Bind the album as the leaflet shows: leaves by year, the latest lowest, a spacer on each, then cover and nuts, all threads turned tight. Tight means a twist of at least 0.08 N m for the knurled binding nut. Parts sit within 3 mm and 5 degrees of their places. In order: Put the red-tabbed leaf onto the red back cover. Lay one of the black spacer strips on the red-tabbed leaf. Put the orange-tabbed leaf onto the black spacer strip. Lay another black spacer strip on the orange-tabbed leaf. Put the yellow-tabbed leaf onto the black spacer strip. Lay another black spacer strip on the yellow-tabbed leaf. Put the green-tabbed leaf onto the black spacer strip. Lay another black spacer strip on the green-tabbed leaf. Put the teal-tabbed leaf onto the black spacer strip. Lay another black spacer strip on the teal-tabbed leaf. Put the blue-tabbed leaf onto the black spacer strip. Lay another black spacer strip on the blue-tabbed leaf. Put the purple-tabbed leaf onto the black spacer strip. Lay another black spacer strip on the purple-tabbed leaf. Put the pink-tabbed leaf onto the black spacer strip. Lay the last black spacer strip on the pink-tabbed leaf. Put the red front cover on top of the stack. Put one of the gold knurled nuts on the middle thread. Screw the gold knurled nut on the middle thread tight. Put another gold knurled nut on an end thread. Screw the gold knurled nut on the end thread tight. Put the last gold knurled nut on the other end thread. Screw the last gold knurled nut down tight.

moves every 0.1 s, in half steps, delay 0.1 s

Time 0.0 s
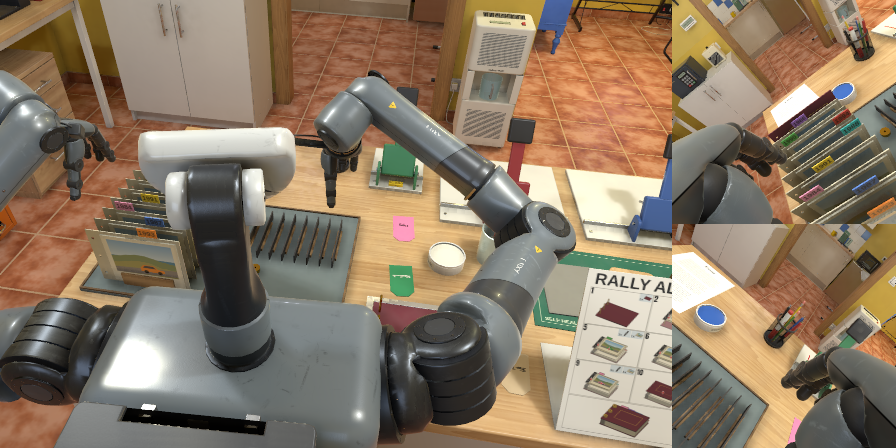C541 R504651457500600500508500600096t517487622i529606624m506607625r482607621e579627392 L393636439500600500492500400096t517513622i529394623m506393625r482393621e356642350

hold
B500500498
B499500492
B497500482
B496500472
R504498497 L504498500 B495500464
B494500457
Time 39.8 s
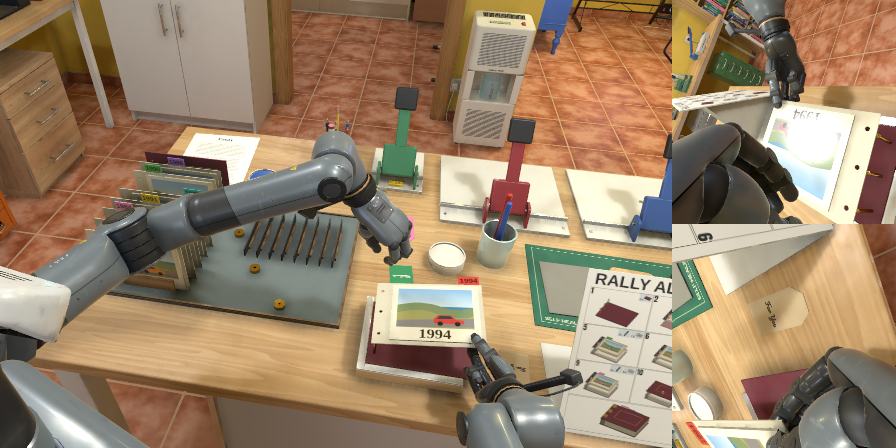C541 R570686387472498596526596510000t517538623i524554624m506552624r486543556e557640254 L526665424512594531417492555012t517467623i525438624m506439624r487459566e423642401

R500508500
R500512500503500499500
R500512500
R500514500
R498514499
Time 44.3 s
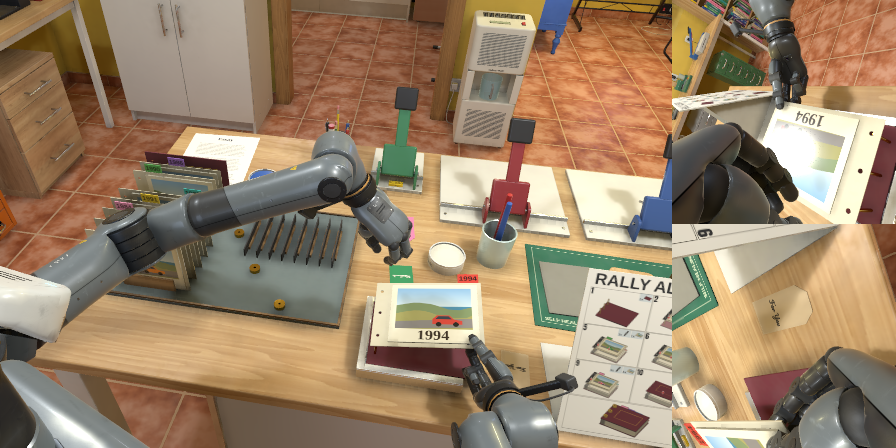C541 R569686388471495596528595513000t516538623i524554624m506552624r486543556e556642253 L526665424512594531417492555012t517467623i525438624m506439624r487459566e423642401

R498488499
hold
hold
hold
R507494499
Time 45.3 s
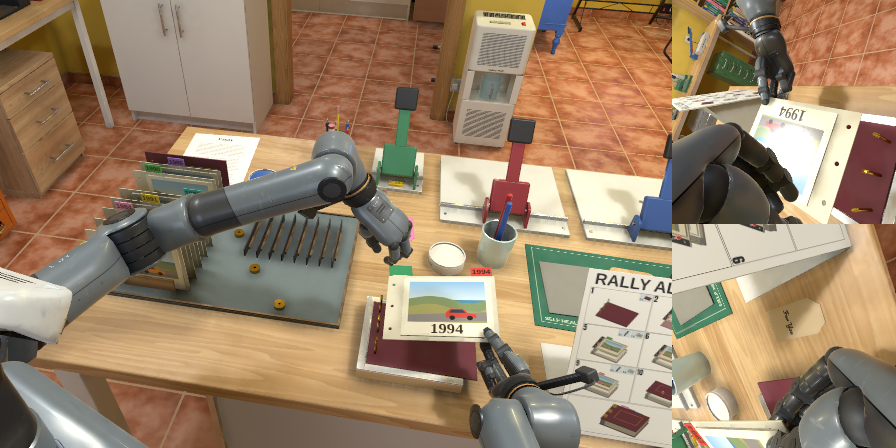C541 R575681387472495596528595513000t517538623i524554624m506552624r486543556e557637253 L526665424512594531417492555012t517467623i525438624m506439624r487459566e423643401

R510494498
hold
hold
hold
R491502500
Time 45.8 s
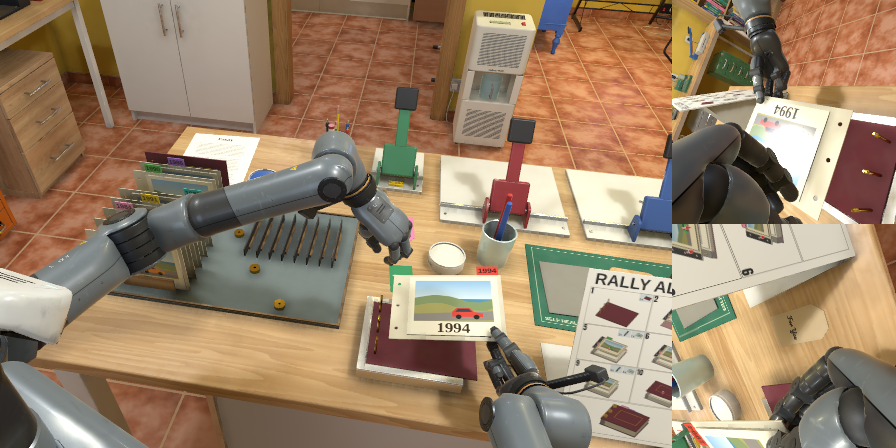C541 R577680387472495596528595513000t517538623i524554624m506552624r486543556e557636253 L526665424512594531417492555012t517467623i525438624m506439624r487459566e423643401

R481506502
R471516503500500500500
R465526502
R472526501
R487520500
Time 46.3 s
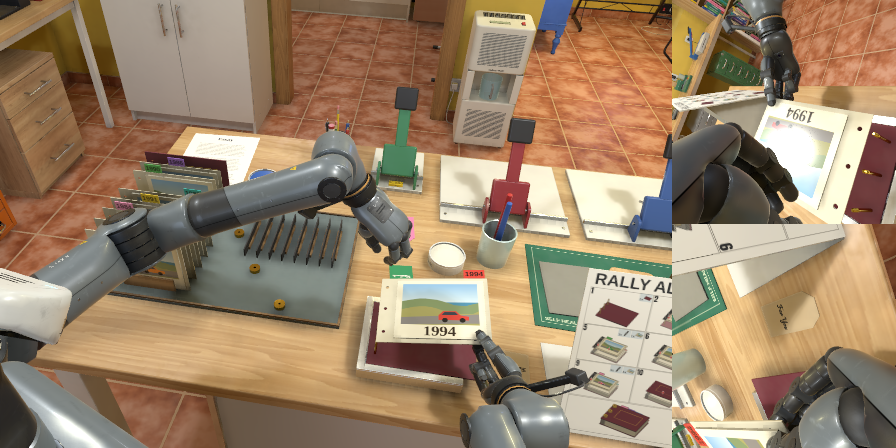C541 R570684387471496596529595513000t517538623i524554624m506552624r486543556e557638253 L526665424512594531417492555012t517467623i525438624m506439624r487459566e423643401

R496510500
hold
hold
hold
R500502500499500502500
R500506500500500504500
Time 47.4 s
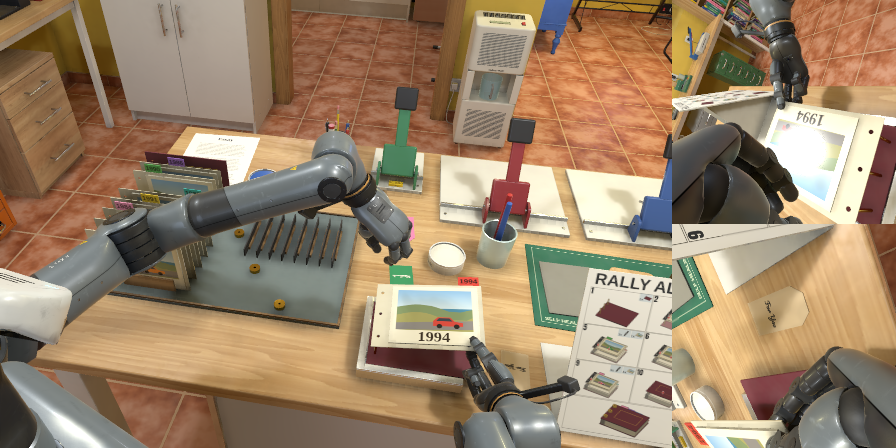C541 R569688387471495596526596512000t517538623i524554624m506552624r486543556e557641254 L526665424512594531417492555012t517467623i525438624m506439624r487459566e423643401

R498516499
R498516499
R500514500
hold
hold
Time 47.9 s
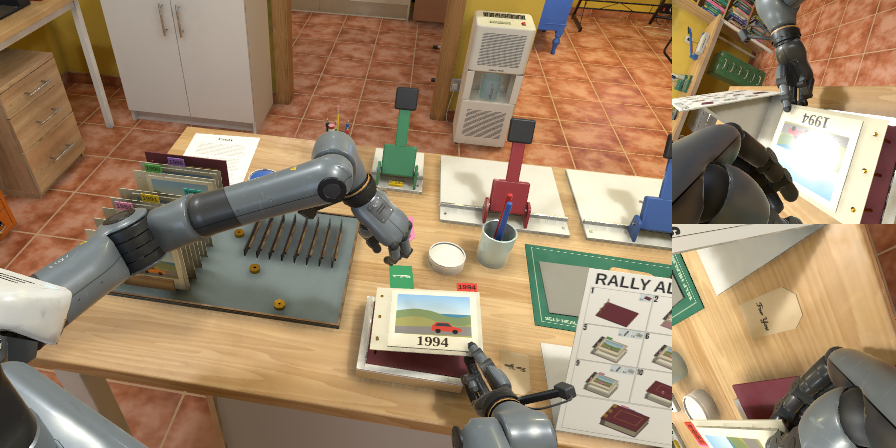C541 R569692387471495596526596512000t517538623i524554624m506552624r486543556e557644254 L526665424512594531417492555012t517467623i525438624m506439624r487459566e423643401

hold
hold
R498506499499498493500 L493508510499496497500
R496512500499498484500 L484520523498490495500
R493514501498500481500 L470536545497484492500
R495510502499502484500t503524490i499487494m500488493 L459550562496480491500
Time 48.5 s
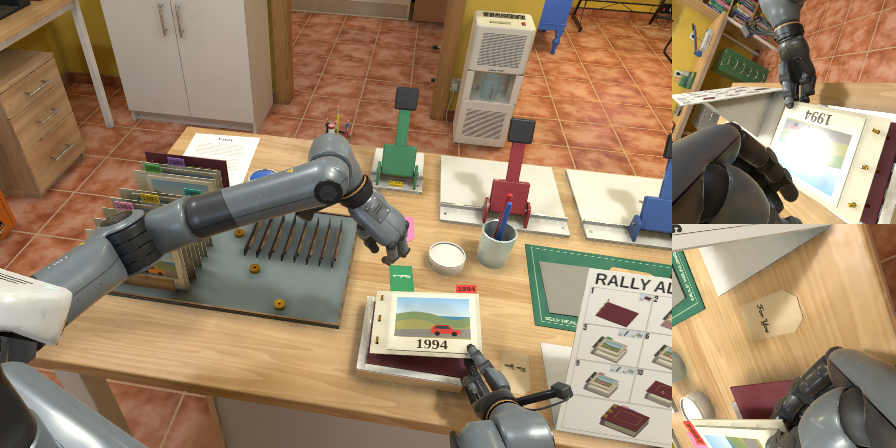C541 R569694387470498595531594512000t517538623i524554624m506552624r486543556e557646254 L525667426512594531415494552012t517467623i525438624m506439624r487459566e420645401

R496504500501500489500t501508497i500496498m500496498e491532491 L454560571497476489500
R496496500t500499500i500501500m500501500 L455566574497474487500
R498494499500500500500t500499500i500501500e496512495 L452564572497474487500
R498496499t500499500i500502500m500502500e496512495 L449560573498474490500
R498500499492502503500t500499500i500502500m500502500e497512501 L451560569499474493500
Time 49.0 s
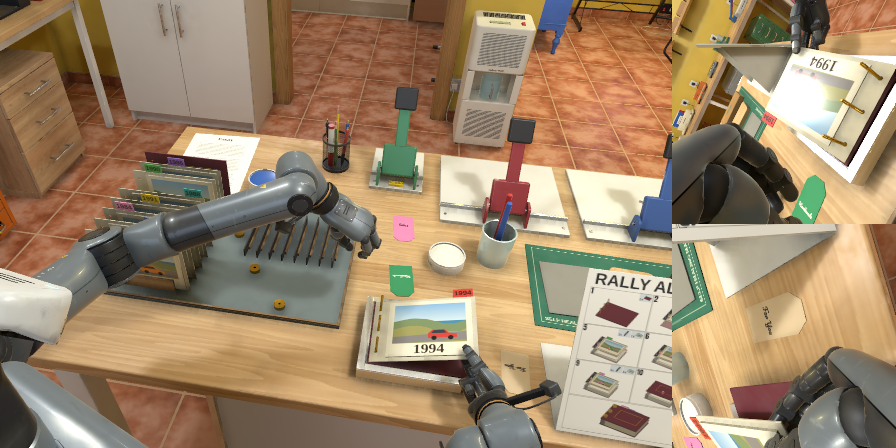C541 R568695387471501596539591511003t517535624i524556624m506553624r486543556e555653252 L512683445515594531405504532012t517467623i525438624m506439624r487459566e407656403

R499504497481506506500t500496500i501505500m500507500r500499502e499512506 L458558564499476493500
R499508497473508509500i501505500m500507500r500499505e502512514 L474550545500484496500
R499512497469508509500t500498500r500499505e506508523 L489536526
R499512497466508509500i500502500r500499505e510502530 L497518510
R501514498466508509500i500501500r500499505
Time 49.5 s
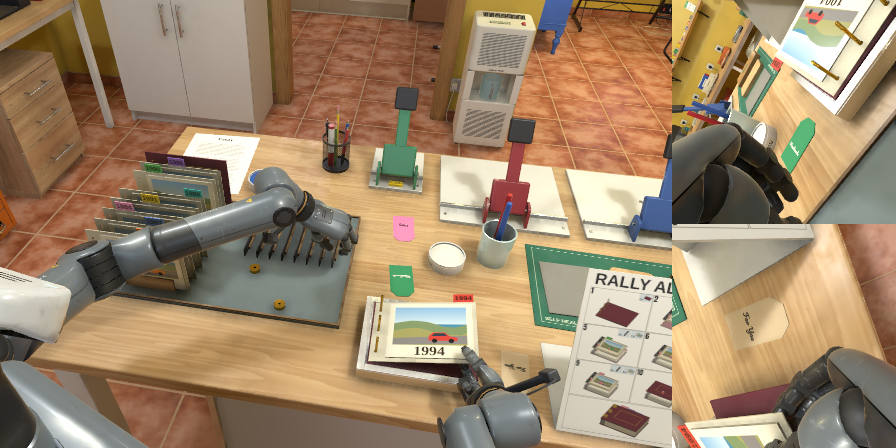C541 R568697387475517595534594492013t517532624i525562624m506561624r487542560e555656255 L503697459513594532402509515012t517467623i525438624m506439624r487459566e401662402

R500514496466508509500r500499505
R497514492468508510500
R498514483474506507500
R495518475485502503500i500498500
R493518470493502501500m500505502
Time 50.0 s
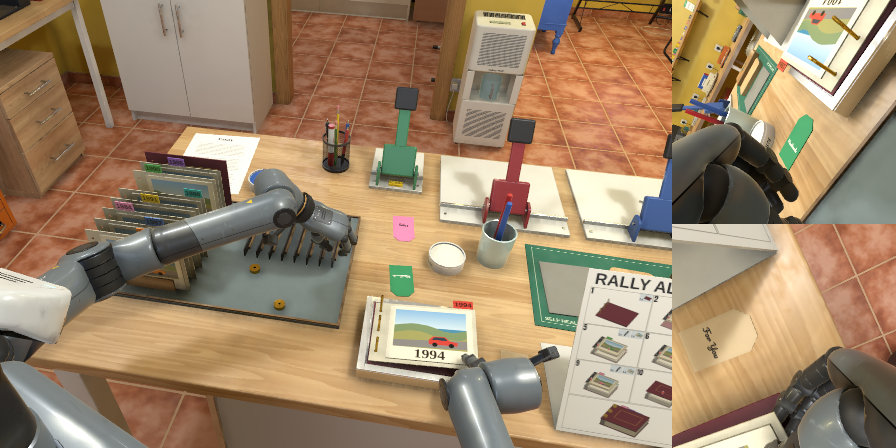C541 R568701385480542589524590463012t517532624i525563624m506557623r487541566e557654263 L503697459513594533402509515012t517467623i525438624m506439624r487459566e401662401

R495508475m500504502
R497492476 L500500500500498500500
R496474478500498500500 L500500500
R498448479501494498500m500499499
R499432479504488497500
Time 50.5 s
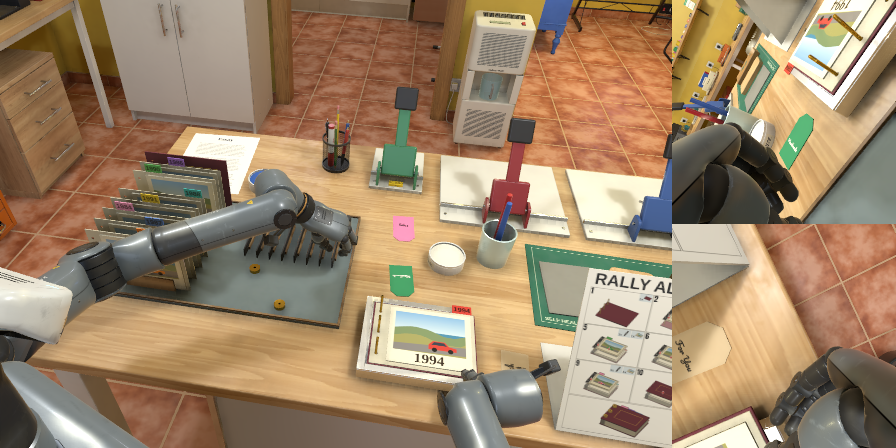C541 R567701377480544587524589460014t517532624i525562624m506563625r487541566e557650257 L503697459513594533401509514012t517467623i525438624m506439624r487459566e401662401

R502444487506476492500
R504468497510468489500
R506484501512466490500e498486495
R508492502510466489500
R507496504511464488500
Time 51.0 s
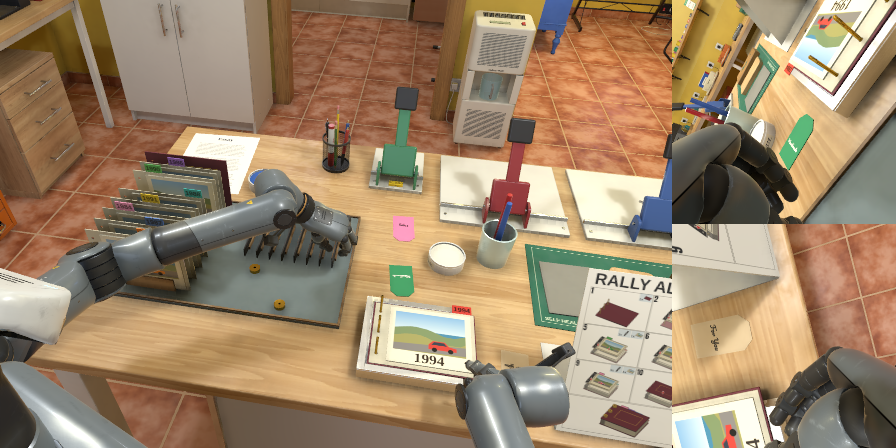C541 R567689375464541584537589473013t517532624i525562624m506561624r487541566e556641252 L503697459513594533401509514012t517467623i525438624m506439624r487459566e401662401

R505498503513464489500
R505498503513466489500
R504498505512466486500
R504498505512466486500
R504498505512466486500
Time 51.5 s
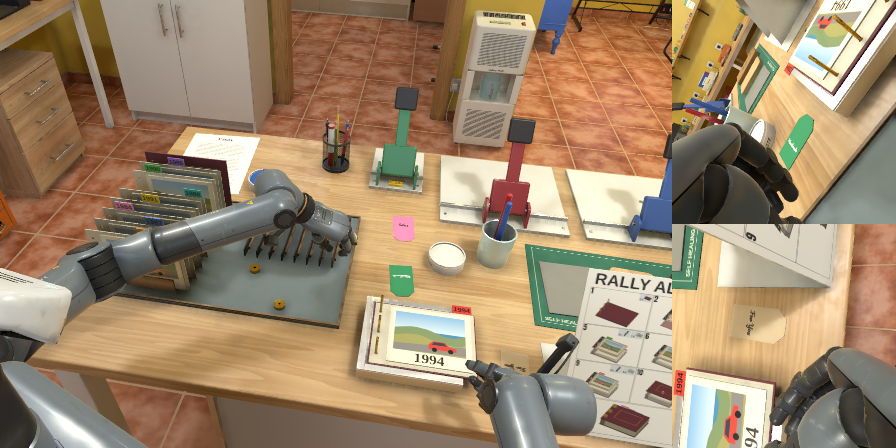C541 R568689375443538573553585497013t517532624i525562624m506561624r487541566e556644253 L503697459513594533401509514012t517467623i525438624m506439624r487459566e401662401

R502498505512466486500
R502496505513468484500
R502496505514468482500
R500496504514468482500
R500496504514470482500
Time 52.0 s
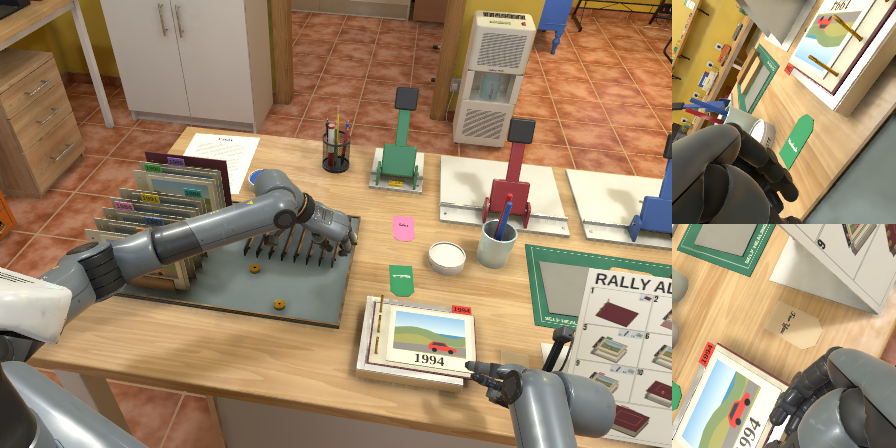C541 R568688376428540556561575525013t517532624i525562624m506561624r487541566e557649256 L503697459513594533401509514012t517467623i525438624m506439624r487459566e401662401

R500494504515470483500
R498494504515470483500
R495494504514470482500
R497494505515470480500
R496492507517470480500
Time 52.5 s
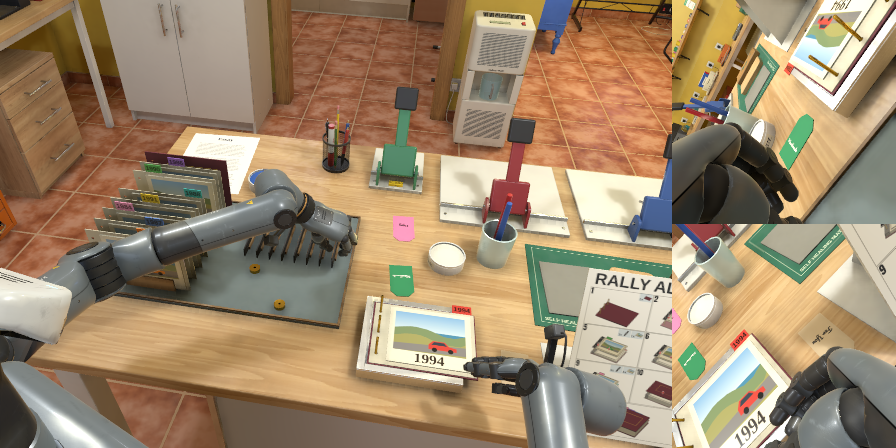C541 R567687377421547540562560551013t517532624i525562624m506561624r487541566e557654259 L503697459513594533401509514012t517467623i525438624m506439624r487459566e401662401

R494494508516472481500
R492494512515472480500
R487494516515472479500
R486494518515472479500
R484494519515472480500
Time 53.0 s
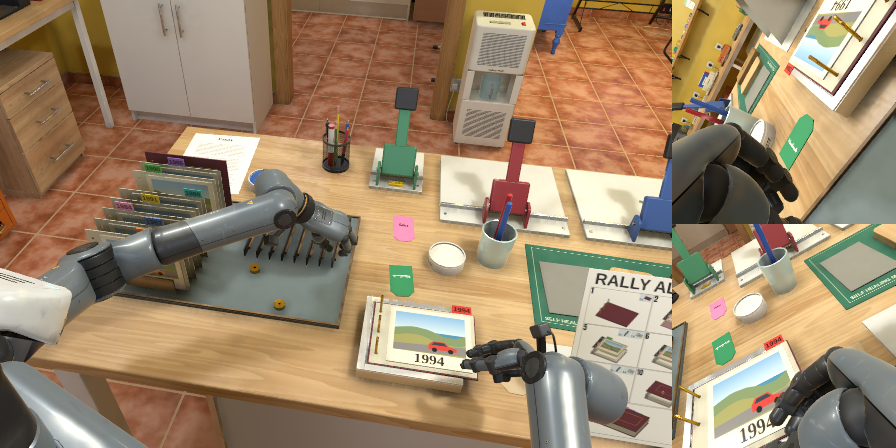C541 R566686379422557526554539575013t517532624i525562624m506561624r487541566e557657263 L503697459513594533401509514012t517467623i525438624m506439624r487459566e401662401

R482492522515472479500
R479492527515474479500
R477494531514474478500
R475494532514472478500
R473494535514472478500
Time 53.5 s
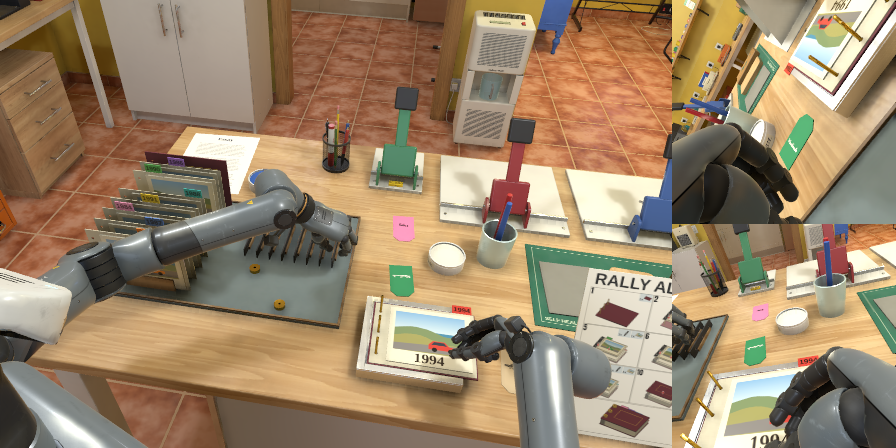C541 R561685385429568516539520590013t517532624i525562624m506561624r487541566e557661271 L503697459513594533401509514012t517467623i525438624m506439624r487459566e401662401

R472494537514474478500
R472494537514478478500e501502534
R476496528510484485500e501498525
R485496517507488490500
R494498508
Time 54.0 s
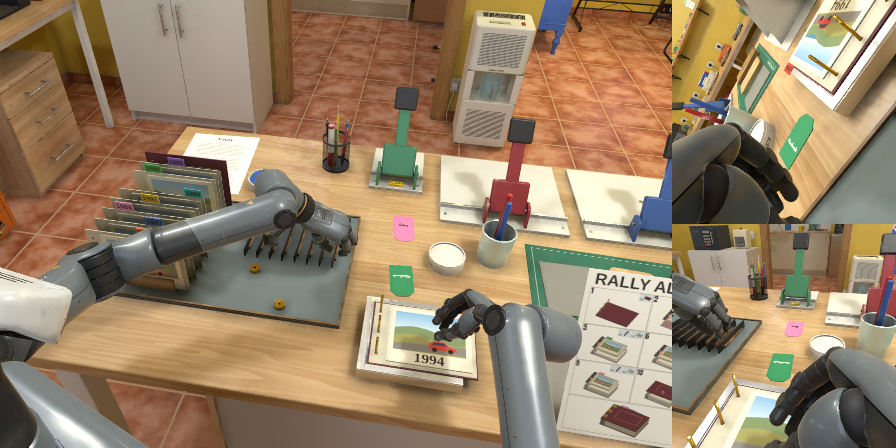C541 R554684395442581509518502598013t517532624i525562624m506561624r487541566e557662280 L503697459513594533401509514012t517467623i525438624m506439624r487459566e401662401

hold
hold
hold
L498506504
L496516507
L497528510498498499500
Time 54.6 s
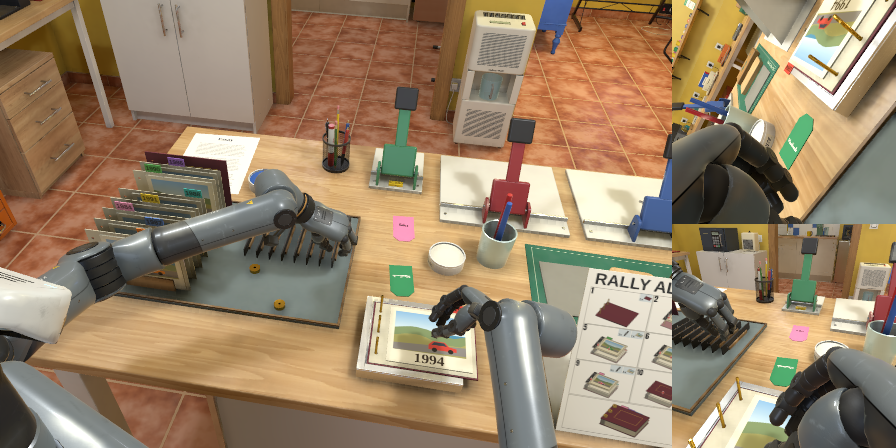C541 R553683396443582509515500599013t517532624i525562624m506561624r487541566e557662281 L503698460513594533401509514012t517467623i525438624m506439624r487459566e401662401

L495536513498496499500
L497540514
L497538514500498500500
L499530511
L501522507
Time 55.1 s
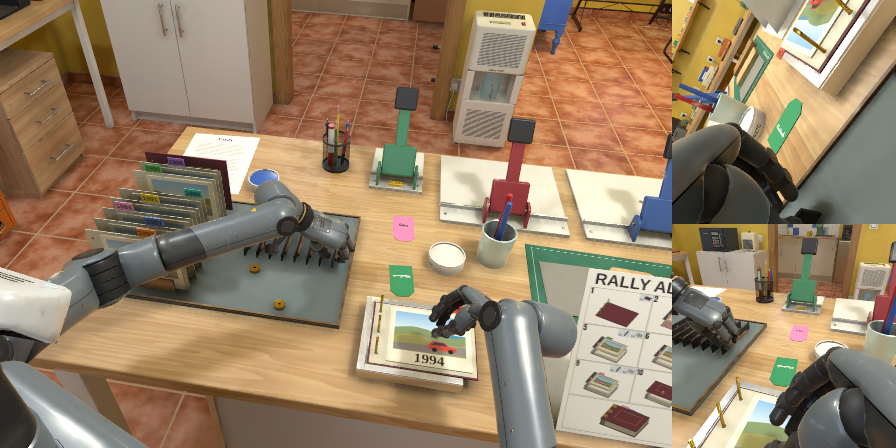C541 R553683396443582509515500599013t517532624i525562624m506561624r487541566e557662281 L502707463512594532401509512012t517467623i525438624m506439624r487459566e403665400

L500512504
hold
Lt500501500
Lt500496500i500504500m500505500
hold
Li500504500m500505500
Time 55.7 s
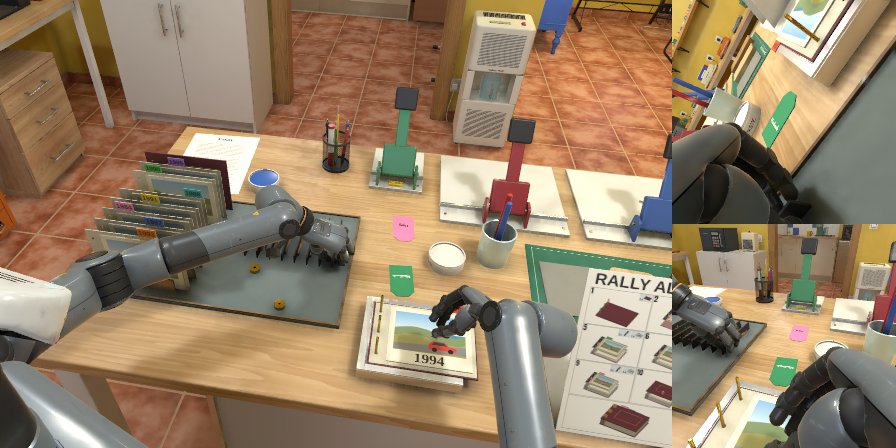C541 R553683396443582509515500599013t517532624i525562624m506561624r487541566e557662281 L502710464512594532401509512011t517467623i525439624m506440625r487459566e404666400

Lt500497500i500504500m500505500
Lt500497500i500504500m500505500
Lt500497500i500504500
Lt501500500i500502500m500501499
Lt502488496i500505498m500507496r500500499
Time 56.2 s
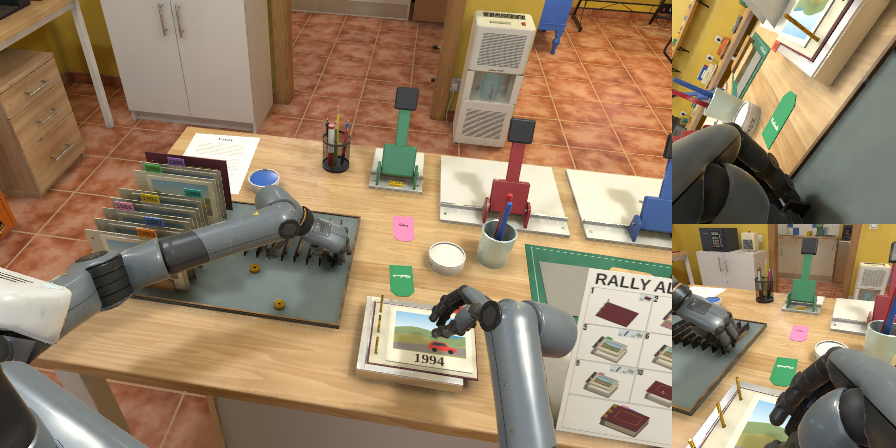C541 R553683396443582509515500599013t517532624i525562624m506561624r487541566e557662281 L502710464512594532401509512001t516463624i524446625m506446625r487459566e404666400

Lt503476490i499510495m500512493r500500497
L500500500t504469484i499514493m500516490
Lt504470485m500517490r500500497
Lr500500497
R497498501503498499500t499495499i501506500m500506500 L500496500m500518490
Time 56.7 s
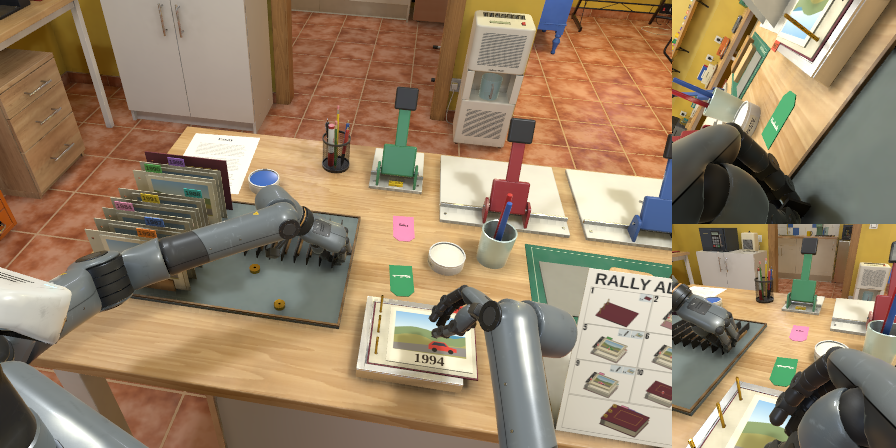C541 R553683396443582509515500599013t517532624i525562624m506561624r487541566e557662281 L502710464512594532401509512000t516460622i524447624m506446625r487459563e404666400

R495494506505494498500t499489499i501511500m500511500 L500492500r500500497
R487488511512490499500t500490500m500510500 L500478500
R480480517519484498500 L500462500r500499497
R477478519524478497500i500502500 L500448496499500497500
R475476523527476496500t500499500 L501436485496502494500
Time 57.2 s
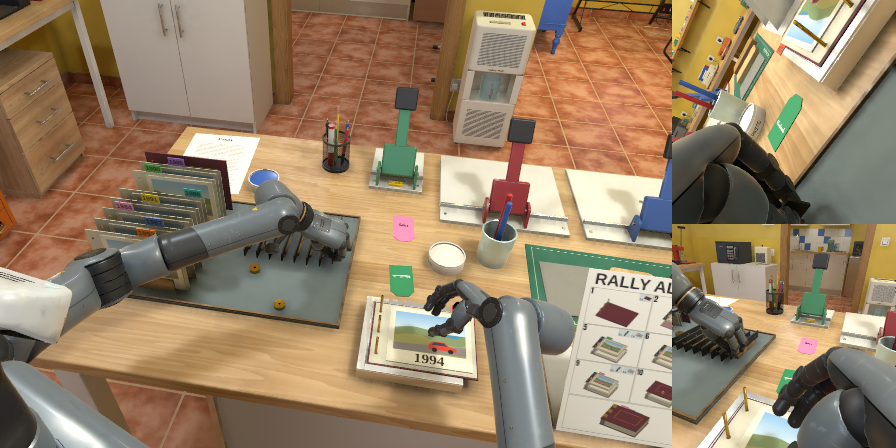C541 R551681398444582511508491599034t517522624i526572624m506572624r487541566e556663283 L502706464513594532401509512000t516460622i524447624m506447625r487459559e404664400

R475476523527476496500 L500438469494506486500i499515493m500516490r500499498
R475476523527476496500 L501454446491510478500
R474478520527476496500 L503470432488512471500
R477480519527476496500 L506476427487514469500
R479480519528476494500 L507478425489516469500e459532483
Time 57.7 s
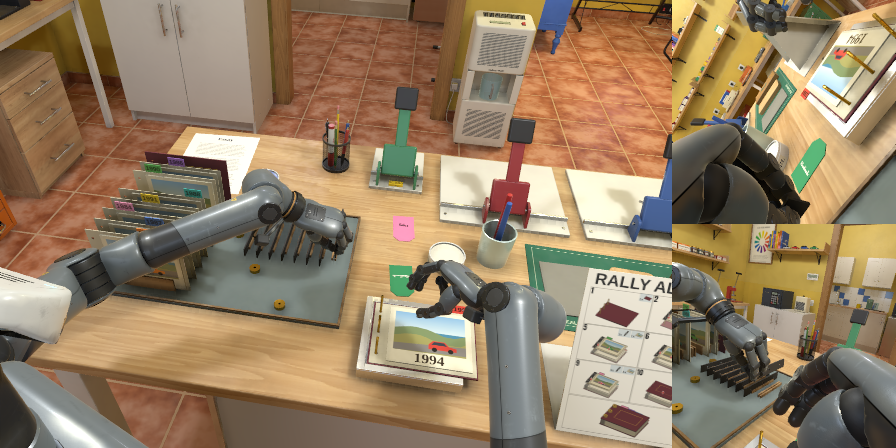C541 R544675405444581519484467593035t517521623i526573624m506573624r487541566e554668290 L503692453529592525405526517000t516460622i524447624m506447624r486458556e395667400

R479482519528476494500 L511478422489518469500
R477482518527476496500 L515474418489518469500
R477480518527476496500 L519472415489518469500
R477480518528476494500 L519468415490518470500
R477480519528476494500 L515464418490518470500
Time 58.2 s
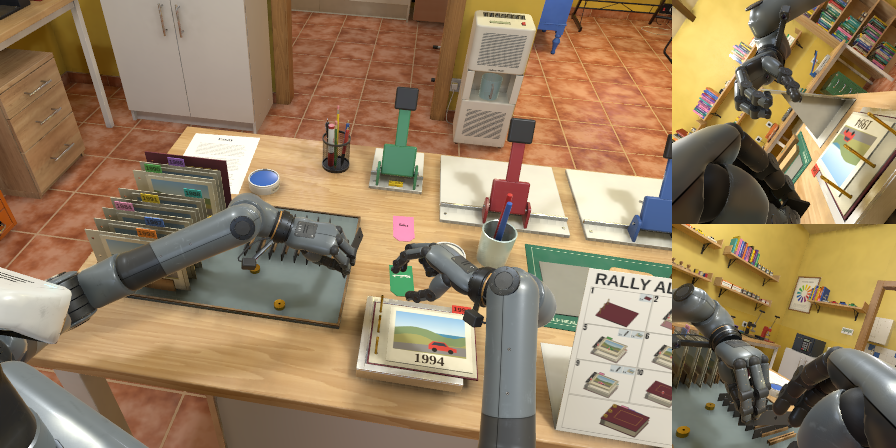C541 R538670410443578526462447576035t517521623i526573624m506573624r487541566e550670300 L508684431557581511420553527000t516460623i524447624m506447624r486458556e386676394

R476480521527476496500 L510458424490516470500
R475478523527476496500 L505454433489512469500
R472478524526476493500 L507464447491510473500
R472480524526478493500 L515484467495506484500
R476486521522482496500 L515496483497504492500
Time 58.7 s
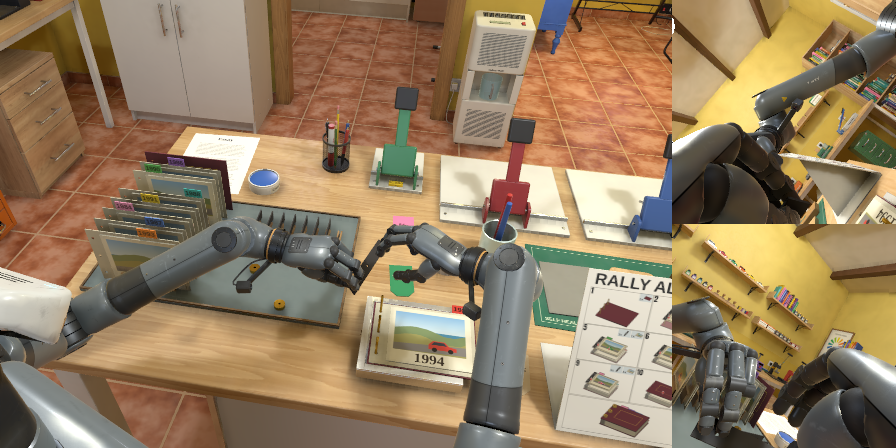C541 R531664416440573532444433549035t517521623i526573624m506573624r487541566e546669312 L511673412577563497441574531000t516460623i524447624m506447624r486458556e385685387

R480496517514488498500
R484500510507492499500
R492502503 L500500500
hold
Lt506471485
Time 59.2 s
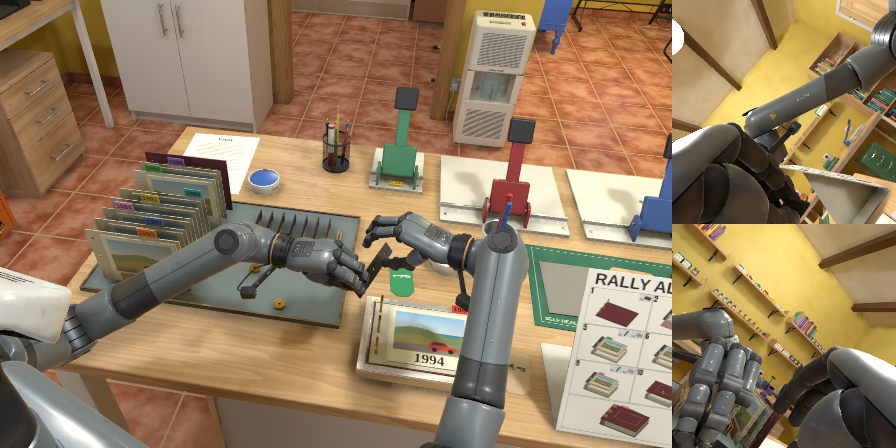C541 R526662420438571534438429534035t517521623i526573624m506573624r487541566e542667318 L513673410580560495444577531000t516460623i524447624m506447624r486458556e387686386

hold
hold
R504506497499500502500
R509512496498498504500
R514520494496498507500
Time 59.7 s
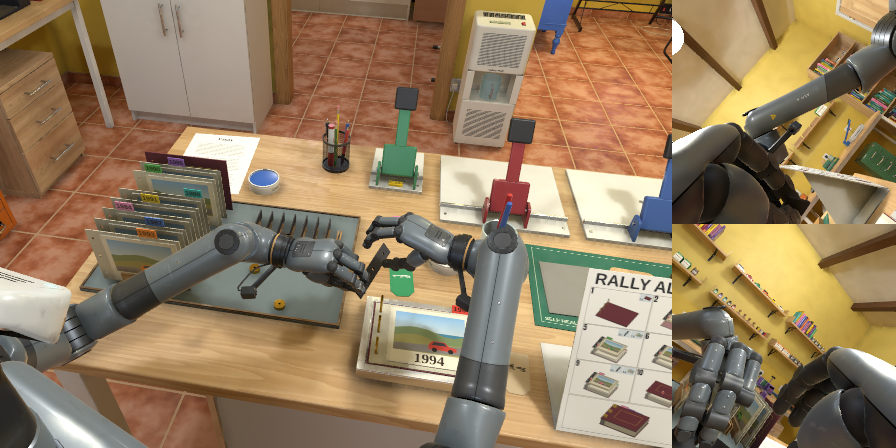C541 R526663420438570534438429534035t517521623i526573624m506573624r487541566e542667318 L513673410580560495444577531000t517460622i524446624m506448624r486458556e387686386

R517526493497496510500
R509530496498496508500
R500528500497498505500
R488528505
R480524508 Lt504472486
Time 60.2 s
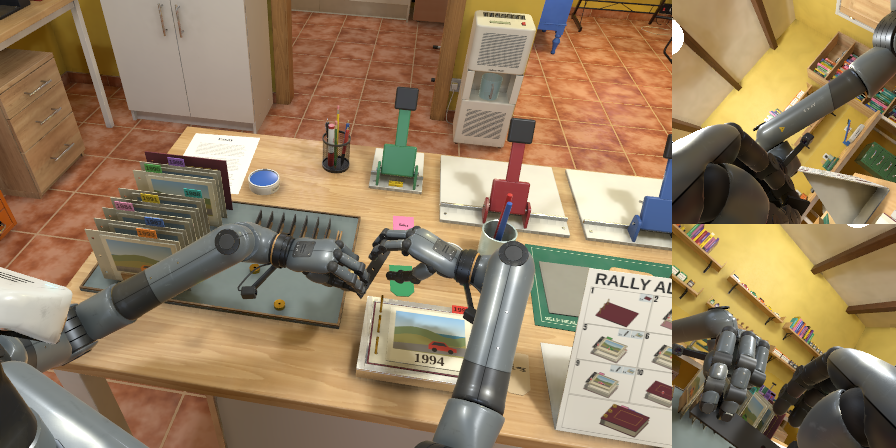C541 R529670418432567531442426534035t517521623i526573624m506573624r487541566e541668319 L513673410580560495444577531000t517460622i524446624m506448624r486458556e387686386

R480518508500500500500
R486514506
R492508503
Re505496498
hold
